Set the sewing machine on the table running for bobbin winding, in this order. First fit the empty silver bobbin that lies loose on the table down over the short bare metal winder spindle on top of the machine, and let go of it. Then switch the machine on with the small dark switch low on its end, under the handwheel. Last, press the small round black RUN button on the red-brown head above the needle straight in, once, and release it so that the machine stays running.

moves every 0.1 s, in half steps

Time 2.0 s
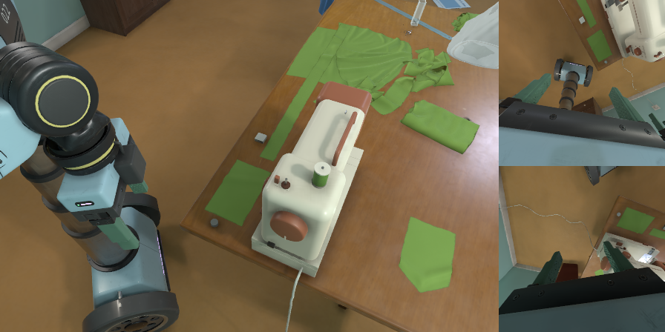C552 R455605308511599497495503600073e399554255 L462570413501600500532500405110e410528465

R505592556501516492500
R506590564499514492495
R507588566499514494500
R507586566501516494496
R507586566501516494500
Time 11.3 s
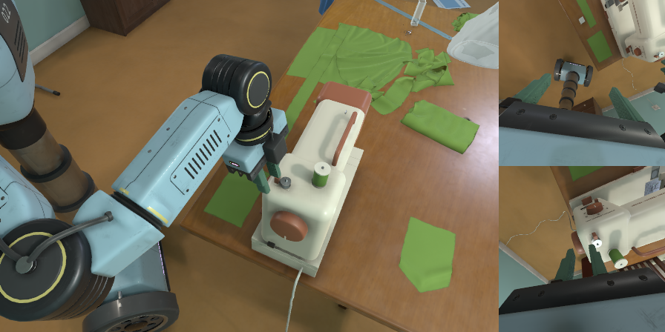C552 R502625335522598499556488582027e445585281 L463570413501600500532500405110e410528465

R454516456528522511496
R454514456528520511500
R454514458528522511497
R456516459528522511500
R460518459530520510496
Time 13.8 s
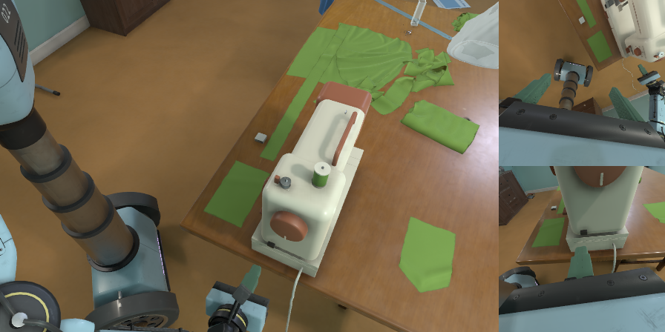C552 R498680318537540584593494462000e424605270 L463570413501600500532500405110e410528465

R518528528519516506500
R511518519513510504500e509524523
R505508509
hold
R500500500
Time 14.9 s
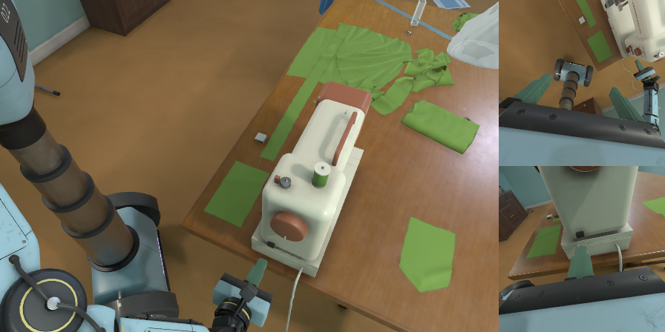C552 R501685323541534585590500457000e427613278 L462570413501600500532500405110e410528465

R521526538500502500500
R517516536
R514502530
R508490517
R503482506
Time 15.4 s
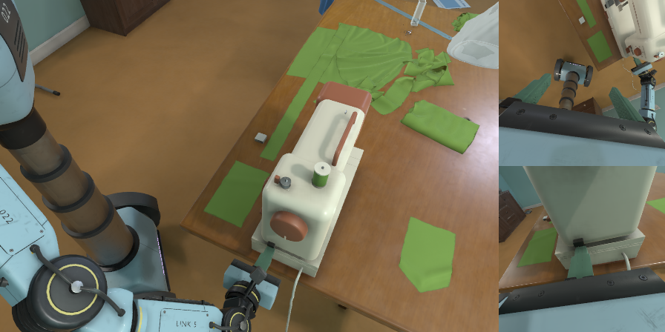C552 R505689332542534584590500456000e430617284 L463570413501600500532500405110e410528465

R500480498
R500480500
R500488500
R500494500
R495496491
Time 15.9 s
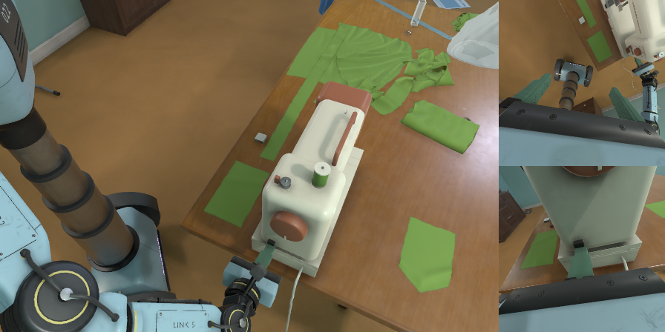C552 R505685332542535584590500455000e429614281 L463570413501600500532500405110e410528465

R489496479
R476494469
R463490466
R451480478
R442472491
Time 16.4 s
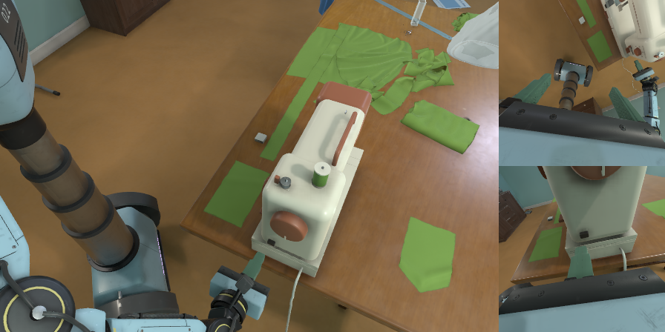C552 R498682326542534584589500455000e424609273 L463570413501600500532500405110e410528465

R451476498
R468486500
R486494502
hold
hold
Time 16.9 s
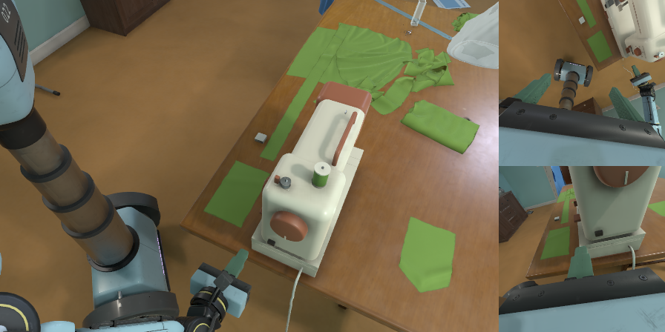C552 R490679326542534584590500455000e419604267 L463570413501600500532500405110e411528465

hold
R495494509496502497500
R489488524491502493500
R481478543483504490500
R475470558474506487500
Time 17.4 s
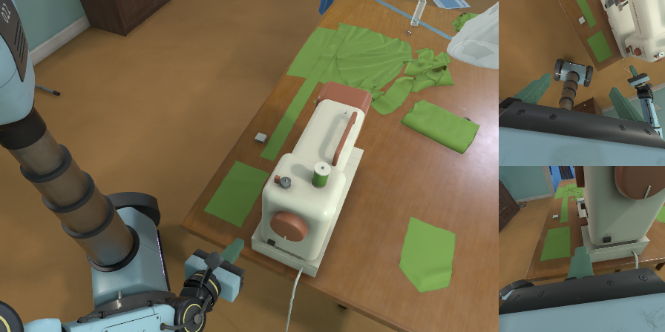C552 R487675332546540579588490454000e417600264 L463570413501600500532500405110e410528465

R476468568472506484500
R481470573470506484500
R493474573468506484500
R507476572468506484500e494546517
R522480574470506484500e526540531
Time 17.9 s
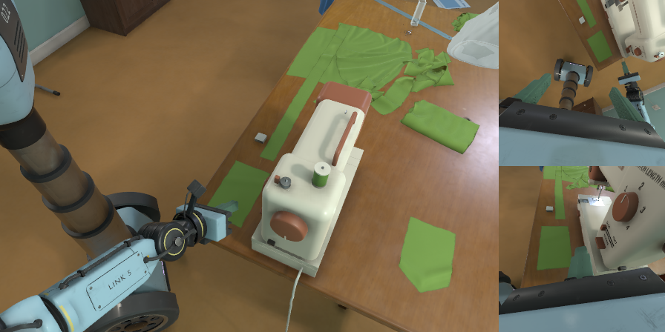C552 R485667352557554563582464457000e412604264 L462570413501600500532500405110e410528465

R534482576471508482500e550536546
R540486577469508482500e566532558
R544486577470506484500e573528567
R544486577468506484500e577522577
R544488575468508484500e578514587
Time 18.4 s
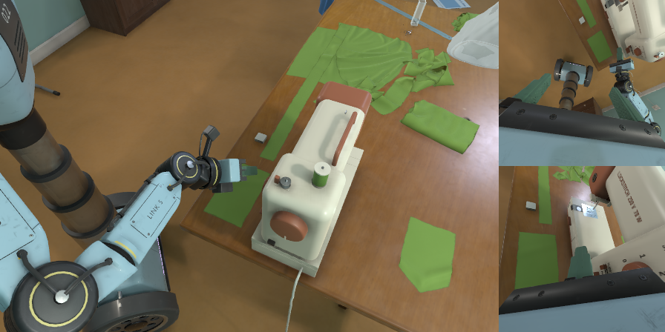C552 R497663373569559542572440466000e430613280 L463570413501600501532500405110e410528465

R544486577470506484500e579502595
R544486577470506484500e580490603
R546486577469506482500e577478611
R544484577470506484500e570468618
R544484577470506484500e560458623
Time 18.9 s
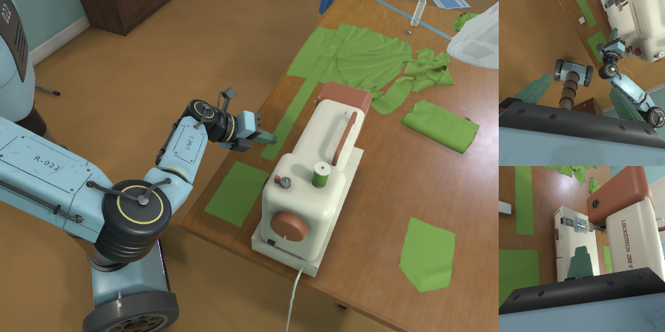C552 R509660392579557523561423481000e451609309 L463570413501600500532500405110e410528465

R542484577470506484500e549452633
R542484575470508484500e533450633
R539484570472506485500e516460625
R529486553478504489500e502478591
R518492532487504494500e498488559
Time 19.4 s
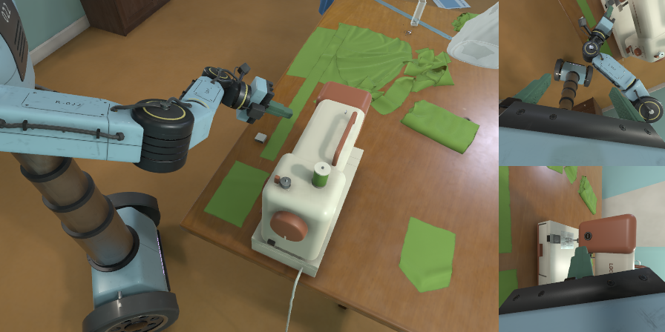C552 R520656411588548503548412501000e459599341 L463570414501600500532500405110e411528465

R508498513e500490528
R501500504498500500500e499496508
hold
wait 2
R500500500
R504504501
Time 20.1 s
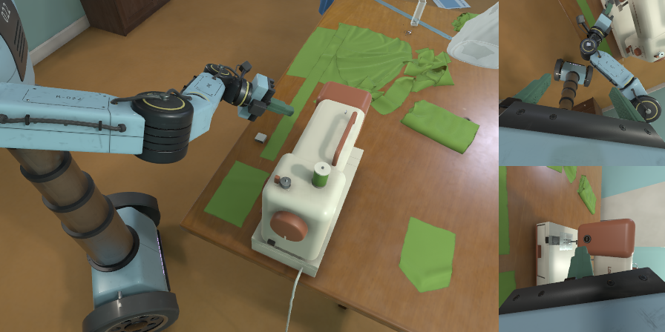C552 R521656412588548502548412502000e459598345 L463570413501600500532500405110e411528465

R513508506
R526516513
R539526519502500498500
R542526517
R538518509
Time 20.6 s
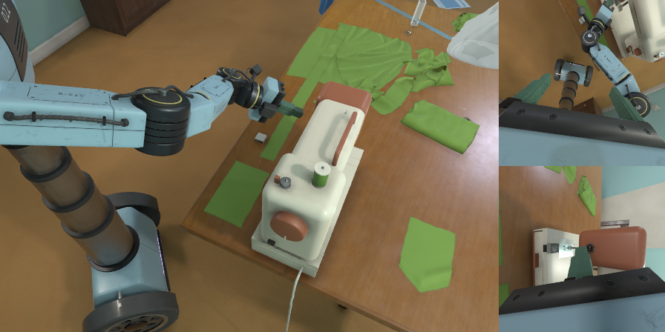C552 R529660416588547502547412502000e456601352 L463570413501600500532500405110e411528465

R530510500
R524504495
R519500491
R517500492
R513498492
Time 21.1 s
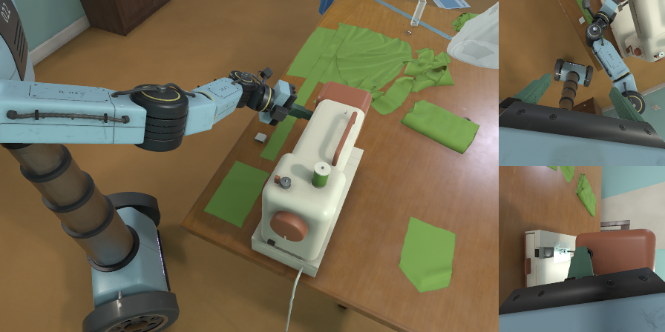C552 R535662414588547503547412502000e455602355 L463570413501600500532500405110e411528465

hold
R496498501
R481498509
R460494515500500500531
R440486520
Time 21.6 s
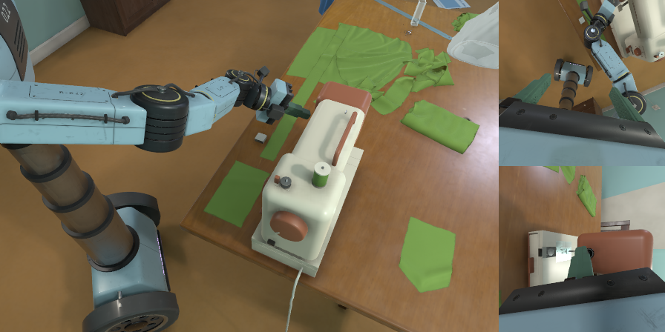C552 R531661416588547503547412501003e455601354 L463570413501600500532500405110e411528465

R426472520500500500540
R416462519500500500540
R423462514500500500540
R443472509500502500540
R469486506500502500540
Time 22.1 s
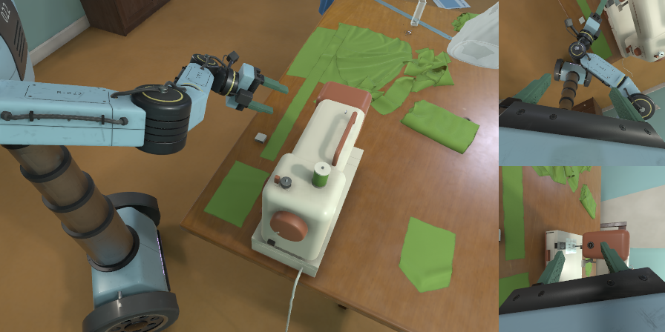C552 R512653420588547503547412501075e458598350 L462570413501600500532500405110e411528465

R488496504500500500535
hold
hold
R500500500
hold
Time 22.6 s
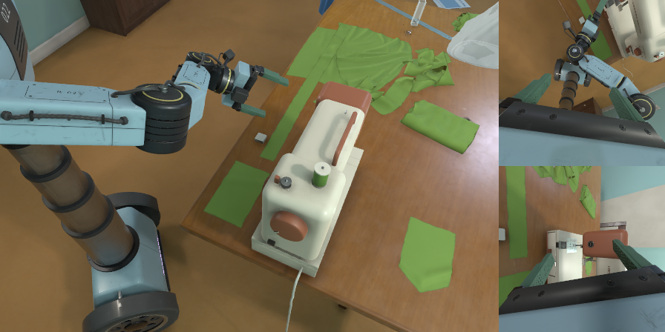C552 R510652421588547503547412501110e458598350 L462570413501600500532500405110e411528465

hold
hold
hold
hold
hold
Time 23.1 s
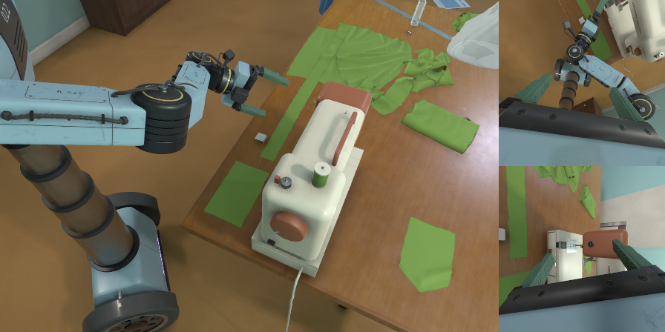C552 R510652421588547503547412501110e458598350 L463570413501600500532500405110e411528465

hold
hold
hold
hold
hold
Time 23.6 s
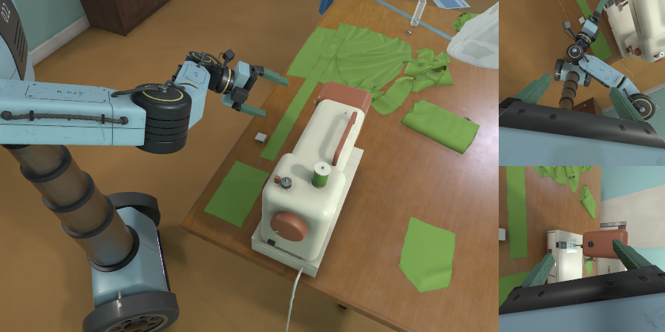C552 R510652421588547503547412501110e458598350 L463570413501600500532500405110e411528465

hold
hold
hold
hold
hold
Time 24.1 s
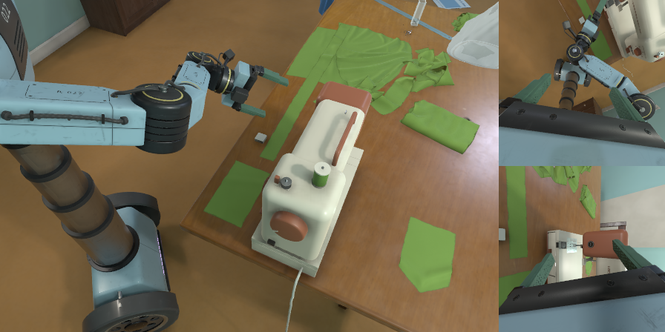C552 R510652421588547503547412501110e458598350 L463570413501600500532500405110e411528465

hold
hold
hold
hold
hold
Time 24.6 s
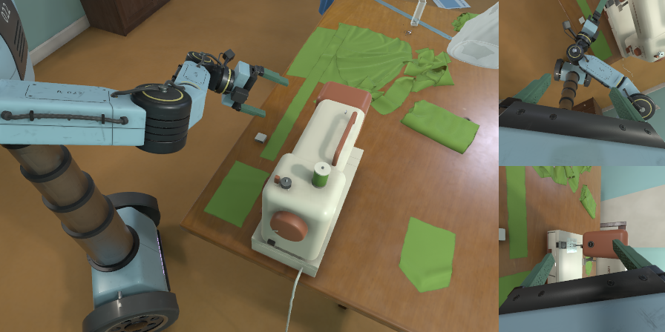C552 R510652421588547503547412501110e458598350 L463570413501600500532500405110e411528465

hold
hold
hold
hold
hold
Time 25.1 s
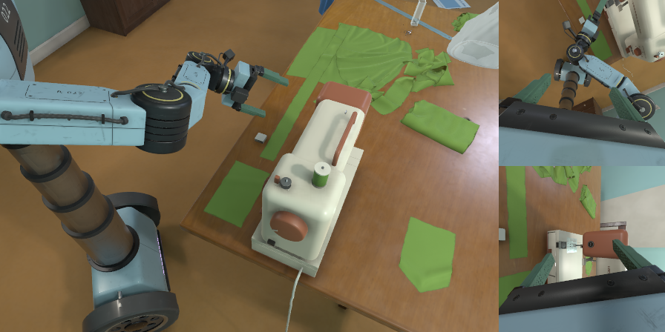C552 R510652421588547503547412501110e458598350 L463570413501600500532500405110e411528465

hold
hold
hold
hold
hold
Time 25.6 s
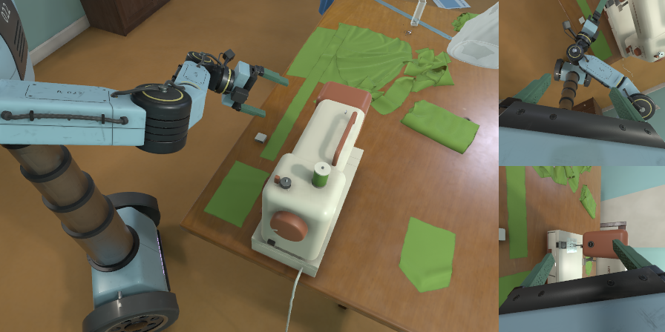C552 R510652421588547503547412501110e458598350 L463570413501600500532500405110e411528465

hold
hold
hold
hold
hold
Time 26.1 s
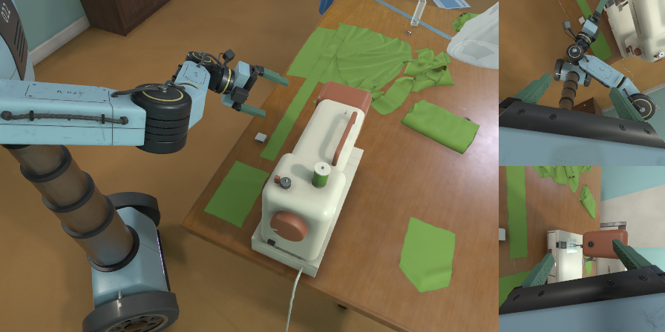C552 R510652421588547503547412501110e458598350 L463570413501600500532500405110e411528465

hold
hold
hold
hold
hold
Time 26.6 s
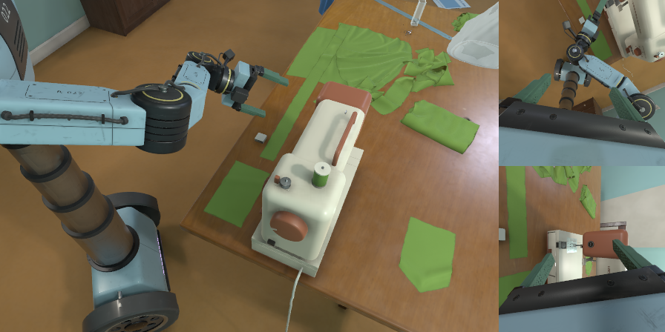C552 R510652421588547503547412501110e458598350 L463570413501600500532500405110e411528465

hold
hold
hold
hold
hold
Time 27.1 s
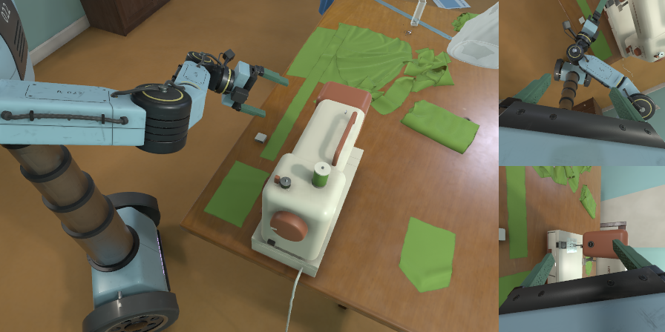C552 R510652421588547503547412501110e458598350 L463570413501600500532500405110e411528465

hold
hold
hold
hold
hold
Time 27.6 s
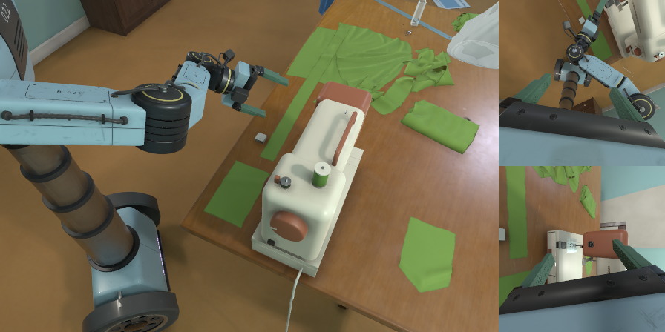C552 R510652421588547503547412501110e458598350 L463570413501600500532500405110e411528465

hold
hold
hold
hold
hold
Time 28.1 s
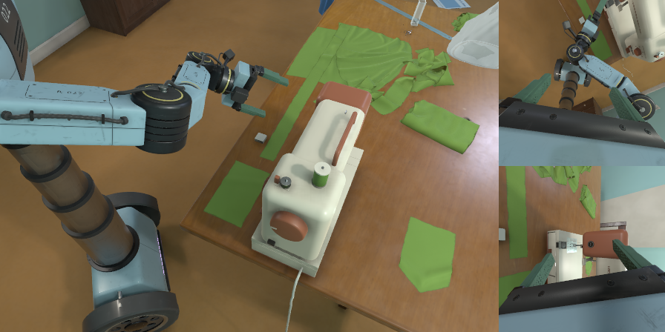C552 R510652421588547503547412501110e458598350 L463570413501600500532500405110e411528465

hold
hold
hold
hold
hold
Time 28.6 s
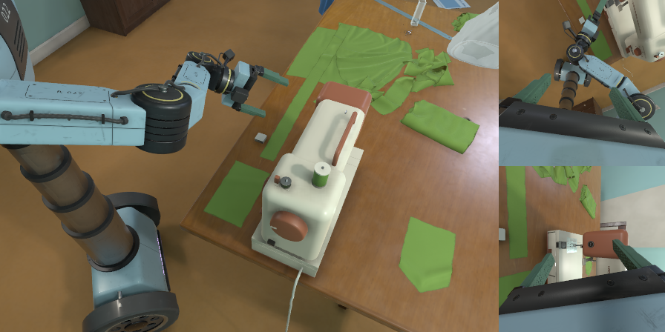C552 R510652421588547503547412501110e458598350 L463570413501600500532500405110e411528465

hold
hold
hold
hold
hold
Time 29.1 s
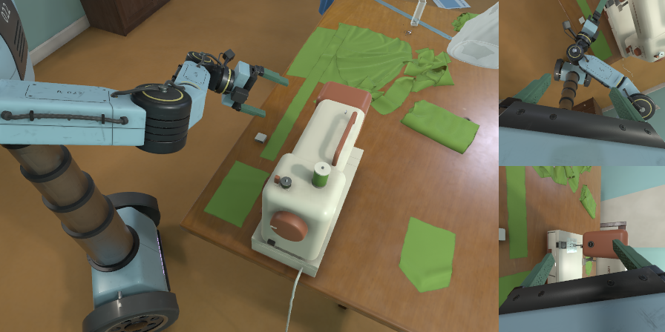C552 R510652421588547503547412501110e458598350 L463570413501600500532500405110e411528465

hold
hold
hold
hold
hold
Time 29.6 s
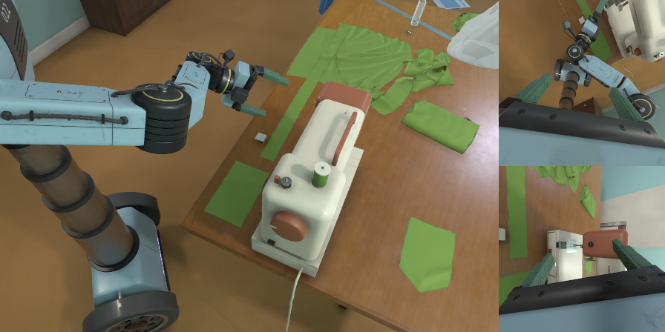C552 R510652421588547503547412501110e458598350 L463570413501600500532500405110e411528465

hold
hold
hold
hold
hold
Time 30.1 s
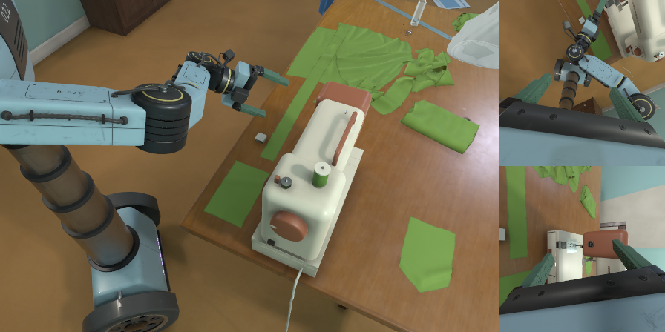C552 R510652421588547503547412501110e458598350 L463570413501600500532500405110e411528465

hold
hold
hold
hold
hold
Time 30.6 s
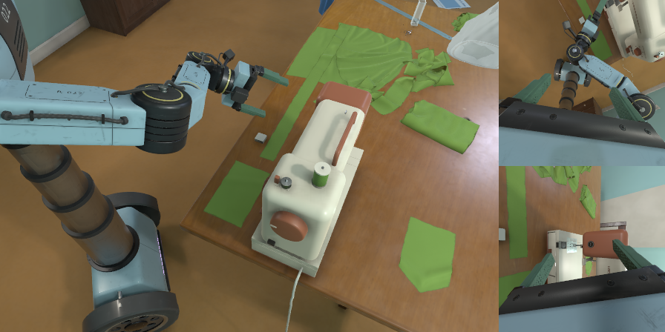C552 R510652421588547503547412501110e458598350 L463570413501600500532500405110e411528465

hold
hold
hold
hold
hold
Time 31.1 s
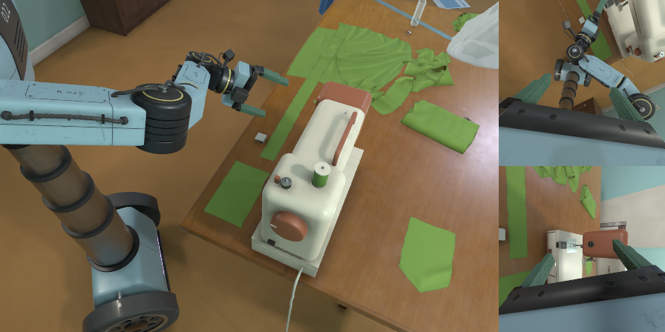C552 R510652421588547503547412501110e458598350 L463570413501600500532500405110e411528465

hold
hold
hold
hold
hold
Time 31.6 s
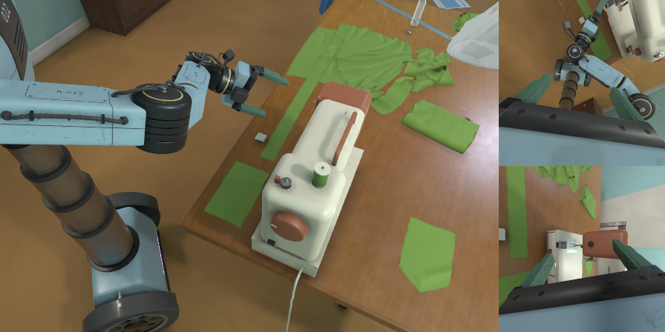C552 R510652421588547503547412501110e458598350 L463570413501600500532500405110e411528465

hold
hold
hold
hold
hold
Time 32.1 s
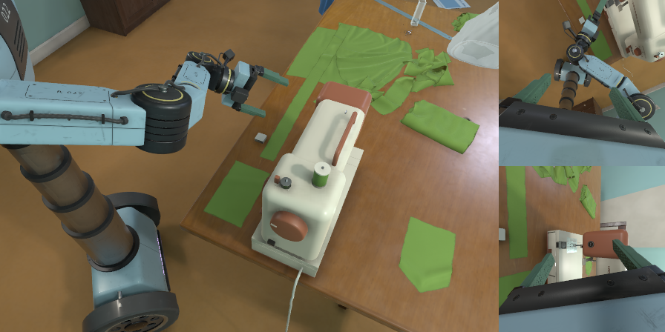C552 R510652421588547503547412501110e458598350 L463570413501600500532500405110e411528465

hold
hold
hold
hold
hold
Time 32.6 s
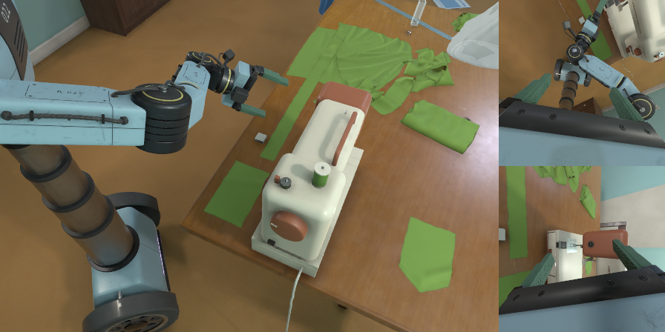C552 R510652421588547503547412501110e458598350 L463570413501600500532500405110e411528465

hold
hold
hold
hold
hold
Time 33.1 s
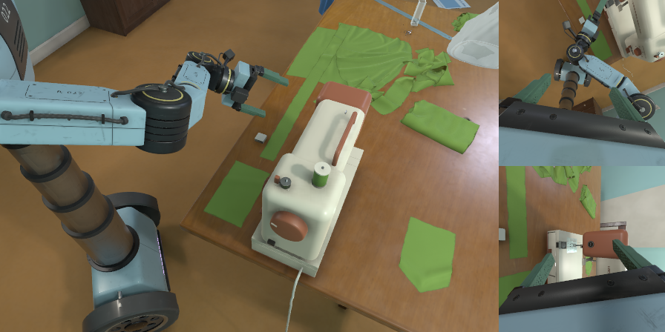C552 R510652421588547503547412501110e458598350 L463570413501600500532500405110e411528465

hold
hold
hold
hold
hold
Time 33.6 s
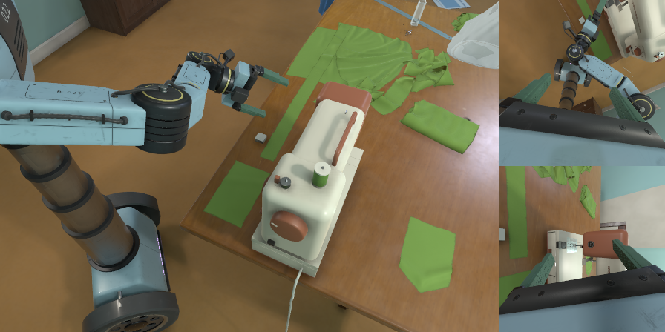C552 R510652421588547503547412501110e458598350 L463570413501600500532500405110e411528465

hold
hold
hold
hold
hold
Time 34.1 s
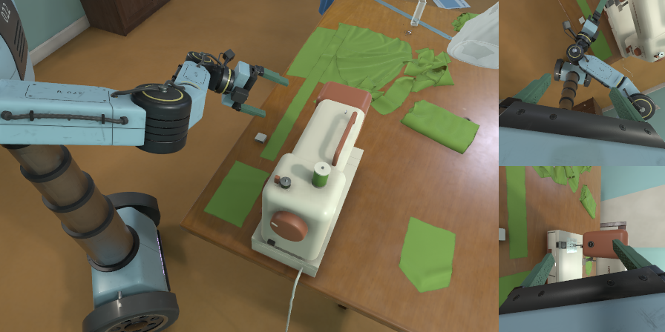C552 R510652421588547503547412501110e458598350 L463570413501600500532500405110e411528465

hold
hold
hold
hold
hold
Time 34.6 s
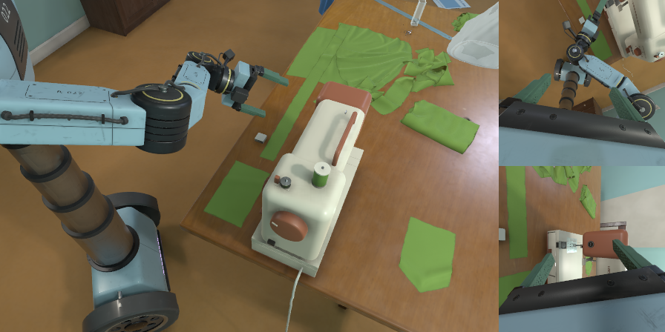C552 R510652421588547503547412501110e458598350 L463570413501600500532500405110e411528465

hold
hold
hold
hold
hold
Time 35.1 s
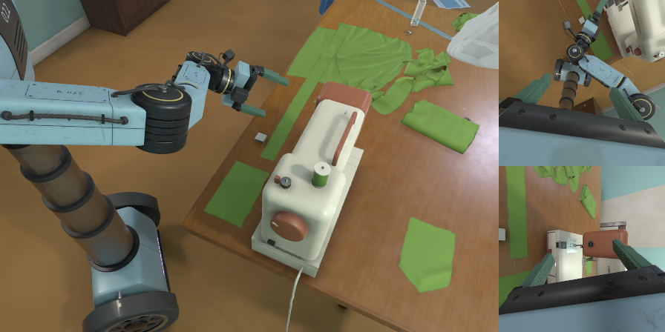C552 R510652421588547503547412501110e458598350 L463570413501600500532500405110e411528465

hold
hold
hold
hold
hold
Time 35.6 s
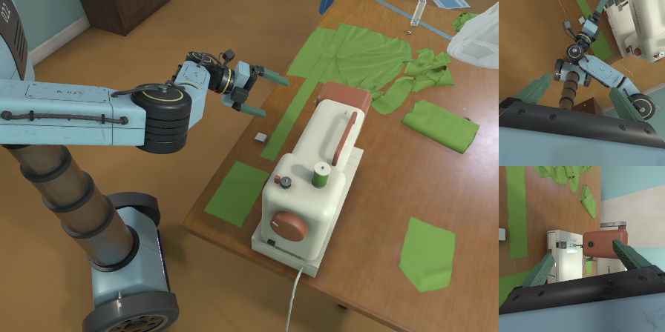C552 R510652421588547503547412501110e458598350 L463570413501600500532500405110e411528465

hold
hold
hold
hold
hold
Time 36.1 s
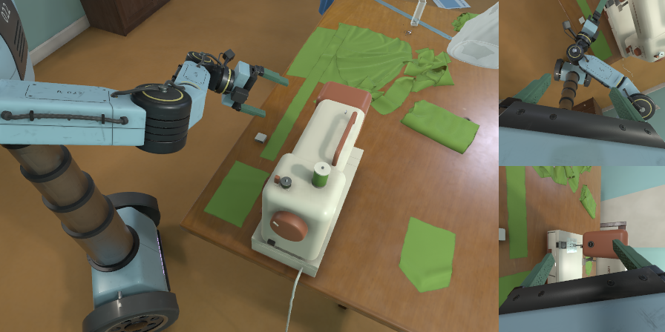C552 R510652421588547503547412501110e458598350 L463570413501600500532500405110e411528465

hold
hold
hold
hold
hold
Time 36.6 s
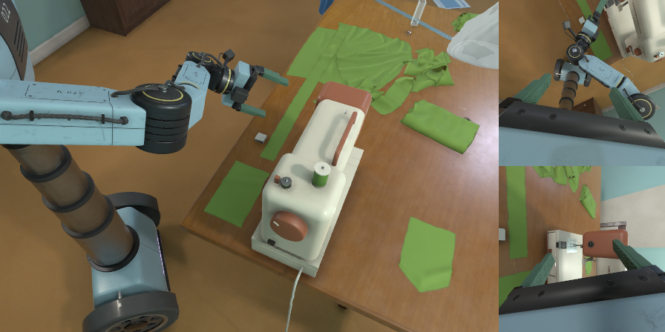C552 R510652421588547503547412501110e458598350 L463570413501600500532500405110e411528465

hold
hold
hold
hold
hold
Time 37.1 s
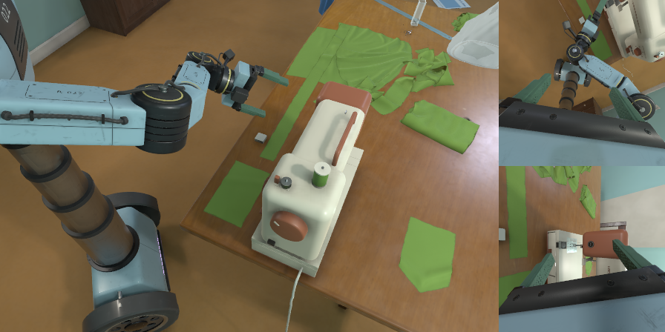C552 R510652421588547503547412501110e458598350 L463570413501600500532500405110e411528465

hold
hold
hold
hold
hold
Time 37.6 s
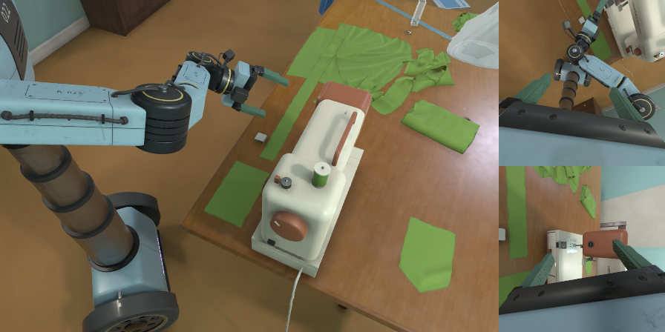C552 R510652421588547503547412501110e458598350 L463570413501600500532500405110e411528465

hold
hold
hold
hold
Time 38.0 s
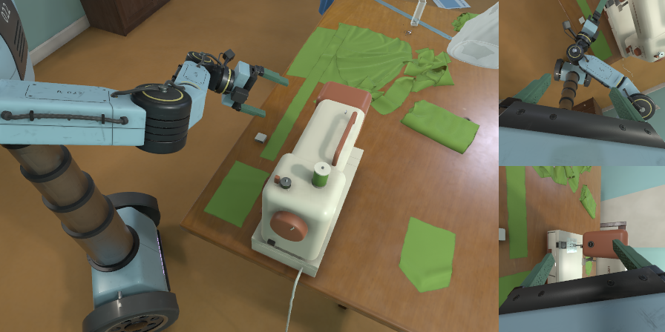C552 R510652421588547503547412501110e458598350 L463570413501600500532500405110e411528465

hold
hold
hold
hold
hold
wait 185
done
